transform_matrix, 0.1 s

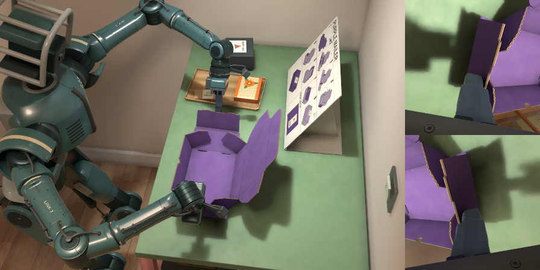R 518 -208 111, 1 46 -89, -1 -89 -46, 0. L 520 201 110, 0 -44 -90, 0 -90 44, 0. Base. Camera 713 -1127 1391, -13 68 -72, 99 15 -3
right matrix: 1.000 -0.011 0.014 0.518 -0.017 -0.890 0.457 -0.208 0.008 -0.457 -0.890 0.111; gripper: 0.000
left matrix: 1.000 0.003 0.001 0.520 0.003 -0.899 -0.438 0.201 -0.001 0.438 -0.899 0.110; gripper: 0.000
base: 0.000 0.000 0.000

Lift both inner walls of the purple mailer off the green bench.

right matrix: 1.000 -0.011 0.014 0.518 -0.016 -0.919 0.394 -0.185 0.009 -0.394 -0.919 0.125
left matrix: 1.000 0.003 0.000 0.520 0.003 -0.927 -0.375 0.177 -0.001 0.375 -0.927 0.126
